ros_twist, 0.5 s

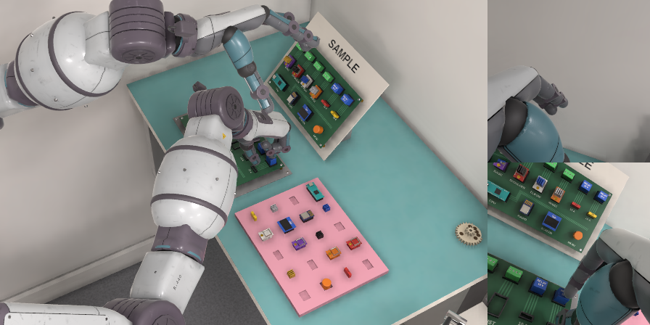R 816 -216 877, 3 2 -100, 86 -50 1, 8, tips 21 38 154, 23 78 154, 9 55 93. L 709 -326 1266, 21 -72 -66, -97 -10 -21, 119, tips 21 14 152, 30 -130 154, 6 -130 154. Base. Camera 35 -747 1988, 51 38 -77, 60 -80 0

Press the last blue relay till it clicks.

right_twist: {linear: {x: 0.000, y: 0.000, z: -0.033}, angular: {x: 0.01, y: 0.01, z: 0.00}}
right_gripper: {position: 0.008}
right_thumb: {thumb_x: 0.000, thumb_y: 0.000, thumb_z: 0.000}
right_index: {index_x: -0.001, index_y: 0.001, index_z: 0.003}
right_middle: {middle_x: 0.000, middle_y: 0.000, middle_z: 0.000}
left_twist: {linear: {x: 0.000, y: 0.000, z: 0.000}, angular: {x: 0.00, y: 0.00, z: 0.00}}
left_gripper: {position: 0.119}
left_thumb: {thumb_x: 0.000, thumb_y: 0.000, thumb_z: 0.000}
left_index: {index_x: 0.000, index_y: 0.000, index_z: 0.000}
left_middle: {middle_x: 0.000, middle_y: 0.000, middle_z: 0.000}
cmd_vel: {linear: {x: 0.000, y: 0.000}, angular: {z: 0.000}}
